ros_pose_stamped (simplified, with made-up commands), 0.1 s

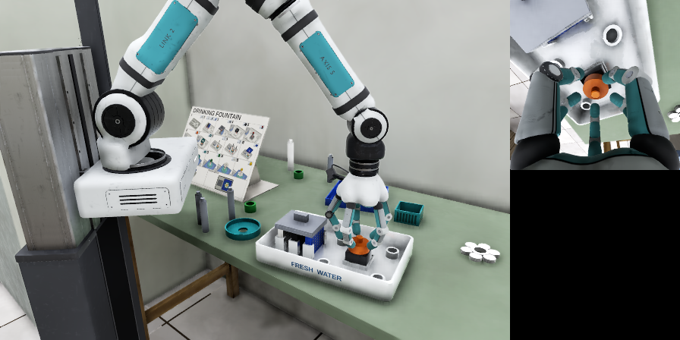R 539 -59 74, -2 -2 -100, 91 -43 -1, 57, tips 0 -40 146, 30 -10 145, 20 28 145, -21 29 146, -31 -10 146. Base. Camera 310 -798 506, 1 94 -34, 100 -2 -4
pose: {position: {x: 0.5394, y: -0.0587, z: 0.0736}, orientation: {x: 0.844, y: 0.536, z: -0.014, w: 0.002}}
gripper: {position: 0.0572}
thumb: {thumb_x: 0.0000, thumb_y: -0.0395, thumb_z: 0.1465}
index: {index_x: 0.0299, index_y: -0.0096, index_z: 0.1453}
middle: {middle_x: 0.0201, middle_y: 0.0283, middle_z: 0.1453}
ring: {ring_x: -0.0211, ring_y: 0.0287, ring_z: 0.1460}
little: {little_x: -0.0312, little_y: -0.0100, little_z: 0.1456}
base: {forward: 0.0000, left: 0.0000, turn_left: 0.000}

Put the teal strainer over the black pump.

gripper: {position: 0.0652}
thumb: {thumb_x: 0.0000, thumb_y: -0.0410, thumb_z: 0.1463}
index: {index_x: 0.0389, index_y: -0.0126, index_z: 0.1463}
middle: {middle_x: 0.0237, middle_y: 0.0327, middle_z: 0.1458}
ring: {ring_x: -0.0240, ring_y: 0.0331, ring_z: 0.1458}
little: {little_x: -0.0391, little_y: -0.0127, little_z: 0.1469}
base: {forward: 0.0002, left: 0.0000, turn_left: 0.000}
